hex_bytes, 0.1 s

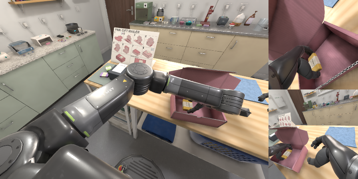R 546 343 219, -77 61 19, 25 0 97, 42, tips 15 18 124, 24 75 126, 6 75 125, -10 40 66, -21 39 60. L 293 455 290, -26 96 8, -31 0 -95, 67, tips 15 -8 124, 24 -90 125, 7 -90 125, -10 -43 56, -22 -42 51. Base. Head 24 44. Camera 1354, -2 74 68, 100 3 0

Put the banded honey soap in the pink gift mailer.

8037FB7FF8008008008EA80080080080080080080080080080080080080080080081C80686380080080075680084080D7F87DC80C8057DA80D800800800800800800800800800800800
